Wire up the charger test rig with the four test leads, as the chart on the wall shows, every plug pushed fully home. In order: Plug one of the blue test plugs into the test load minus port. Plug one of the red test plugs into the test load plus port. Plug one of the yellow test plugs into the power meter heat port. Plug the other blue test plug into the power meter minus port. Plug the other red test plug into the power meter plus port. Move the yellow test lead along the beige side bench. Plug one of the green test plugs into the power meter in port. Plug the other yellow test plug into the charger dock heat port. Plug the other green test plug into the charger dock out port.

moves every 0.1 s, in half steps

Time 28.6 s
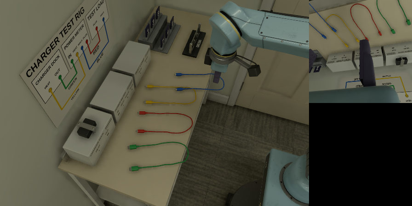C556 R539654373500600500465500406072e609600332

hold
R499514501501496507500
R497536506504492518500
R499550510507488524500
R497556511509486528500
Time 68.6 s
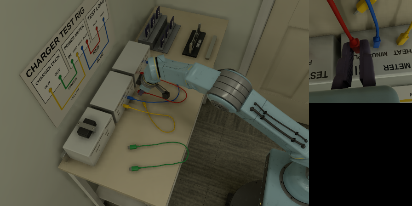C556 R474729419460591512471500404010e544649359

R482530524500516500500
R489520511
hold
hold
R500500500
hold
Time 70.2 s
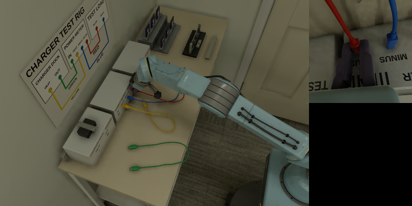C556 R467733424461591514465500406010e540660362

R486502506
hold
hold
R497502500501500501500
R501500499500500500500
R503500500
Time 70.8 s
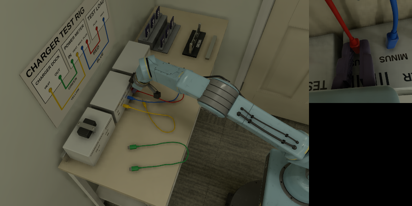C556 R467733424461591515465500406010e540660362

hold
hold
R500500497500500500511
R499500496
R499500496
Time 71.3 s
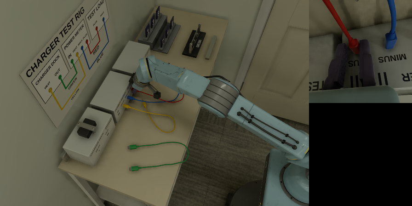C556 R467733424461591515465500406019e540660362

hold
hold
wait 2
R508482497
R517464491499502499493
R525460474497512497500
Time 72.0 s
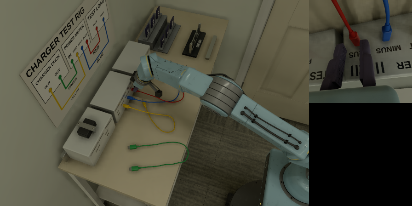C556 R469728422462591515463500407022e541656360

R529472459496524493500
R529482445493532490500
R528492443491534492500
R528500440491534492500
R528504437491534489500e488494429
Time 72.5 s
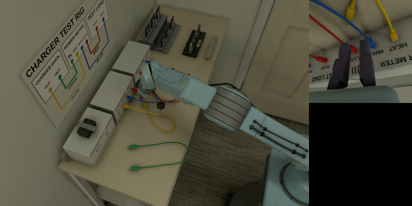C556 R477725409472594518440497420015e541647344

R526510439491534489500
R526514439491534489500
R526516442493534490500
R525522443491534492500
R523528447491532492500
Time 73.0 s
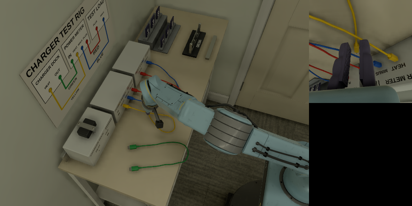C556 R485729392487598517416498446015e539647327

R522528457494526492500
R512520473497514494500
hold
hold
R500500500
R499502501
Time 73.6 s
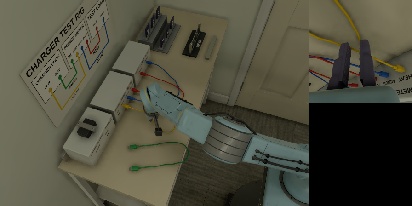C556 R487733387492598516411500454015e538649322

R496516510
R492530520
R492534523
R493530518499500501500
R497526511
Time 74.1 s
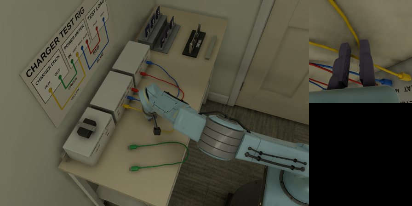C556 R486740391492598515411500454015e535654327

R499516507
R500508503
hold
hold
R501498499500500500485
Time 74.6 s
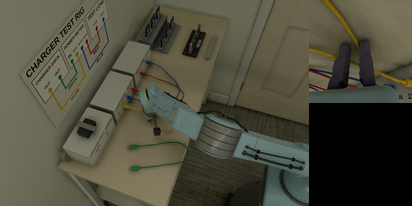C556 R485742392492598515411500454015e534655328

hold
R500500500
hold
hold
hold
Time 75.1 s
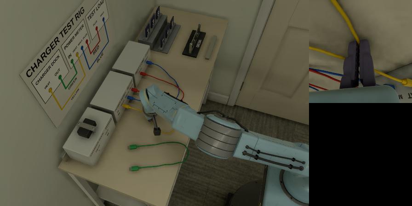C556 R486742392492598515411500454003e534655328

R501498490500488500500e503496491
R504498479500474500500e508484489
R505496472500466500500e514472494
R504496473500464500500
R504498473500464500500
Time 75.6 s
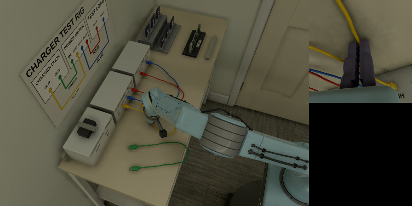C556 R487741388489598513422500437002e537650327

R503500475500464500500
R504500473500462500500
R504500473500462500500
R505498474500464500500
R508500474500464500500
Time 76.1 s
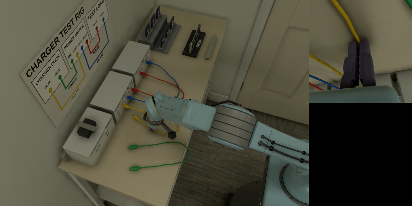C556 R488741380485598508452500412002e541643328

R508500474500464500500
R511502474500462500500
R512502476500462500500
R512500476500464500500
R511500477500466500500
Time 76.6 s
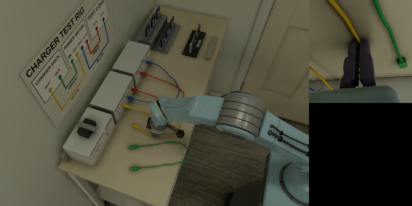C556 R491741373483598503482500402002e546637332

R511502480500470500500
R506500489500482500500
hold
hold
R500500500500500500523
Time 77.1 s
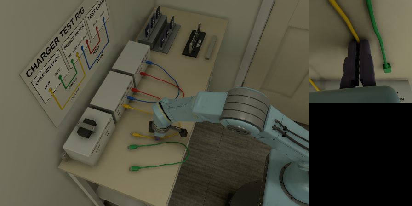C556 R492741370483598500500500400002e548635334

hold
hold
hold
hold
hold
R500496500
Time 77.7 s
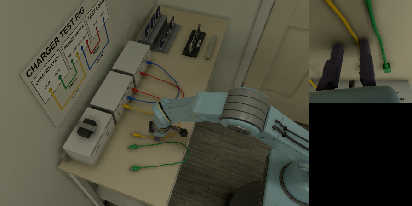C556 R492741370482598500500501400026e548635334

R503480500e506490491
R506460500499500501500e517478489
R500444494499496507500
R490438487500494511500
R469448475499492516500
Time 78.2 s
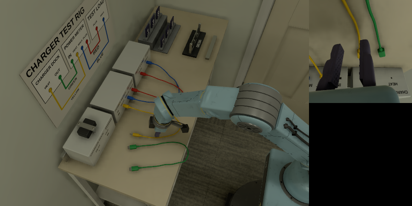C556 R492730369478598500502500400026e553629332

R449468464499490518500
R437496464500490520500
R435518461500492520500
R447530468499494516500
R462530476499496513500
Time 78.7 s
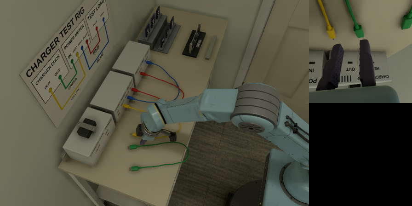C556 R477730359462593496511500401026e552630333

R480518489499498507500
hold
hold
hold
R490516502500498500500
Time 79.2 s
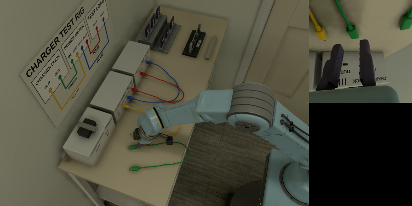C556 R474732357459591495512500401026e551632334

R479530502
R476536505500498500500
R482532502
R487526502e483522500
R492516503
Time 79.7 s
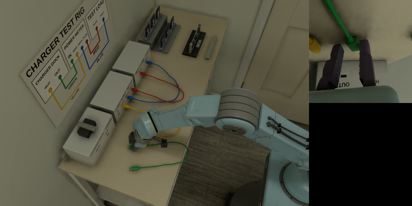C556 R469741358460591495513500401026e545639336

R496508501
hold
hold
R500500500500500500474
hold
hold
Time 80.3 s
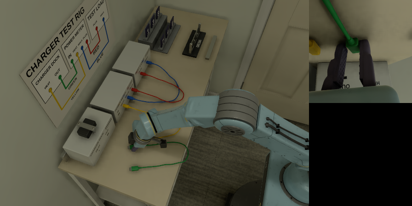C556 R469741358459591495513500401016e544640336

hold
hold
hold
hold
hold
R506486500
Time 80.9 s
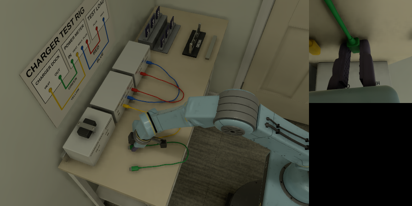C556 R469741358459591495513500401014e544640336

R511470503500502500500
R506452517500510500500
R493444533500522500500
R486446554500528497500
R484462568500530497500
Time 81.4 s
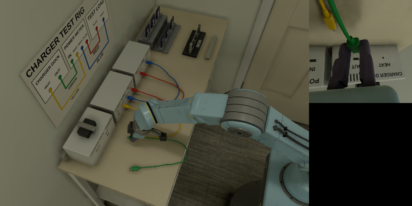C556 R469729365460591500499500400014e547636332

R481480579501532499500
R480494584500532500500
R478510579500530500500
R475522571501528499500
R475528548501520499500
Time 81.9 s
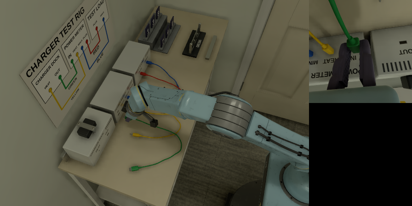C556 R462729386463592512470500404014e540646336

R478530529500512500500e475546506
R486520511
hold
hold
hold
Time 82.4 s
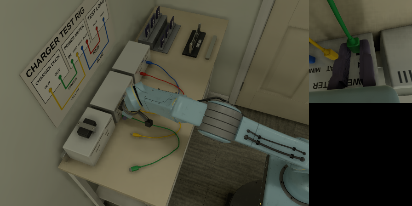C556 R459733390463592514465500406014e536653337

R496498501
R492498503
R490500504
R492500506
R492500506
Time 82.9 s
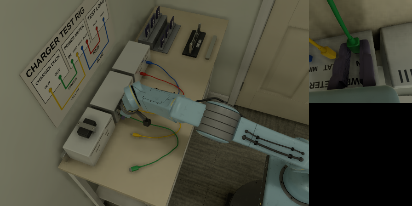C556 R457732391463592514466500406014e535655338

R492500503
R489500503501500501500
R486502506501500504500
R486502506
R485502507
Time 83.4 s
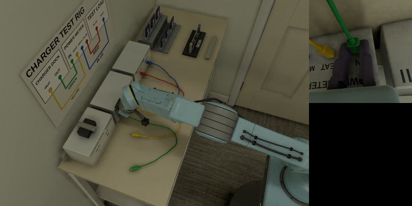C556 R455733391463592514465500406014e535657339

R487502504501498501500
hold
hold
R497500500
R501500499500500500500
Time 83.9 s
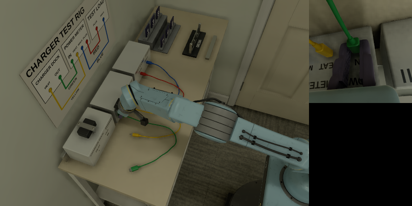C556 R455733391462592514466500406014e535657339

R503500500
hold
hold
R500500497500500500511
R499500496
hold
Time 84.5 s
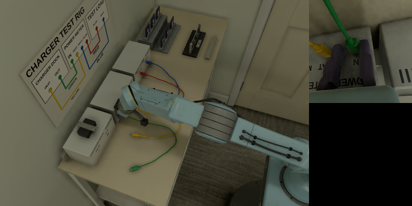C556 R454733391462592514466500406026e535657339

hold
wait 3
R507482499
R518464490500500500496
R536462468500496500500
R552476447500490500500
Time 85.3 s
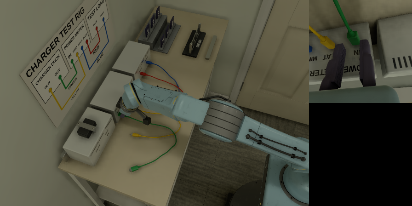C556 R459727388462592513467500406022e538649336

R561496431500486500500
R563516427500484500500
R553530434500486500500e529460481
R542532451500490500500e520476491
R524520473500494500500e511488497
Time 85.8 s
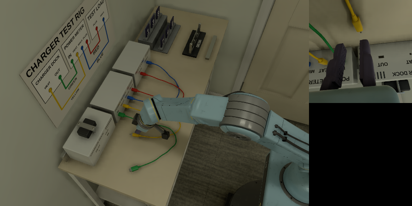C556 R474731371460591509479500402022e547635330

R508506491
hold
hold
R489516503500498500500
R480534506500496500500
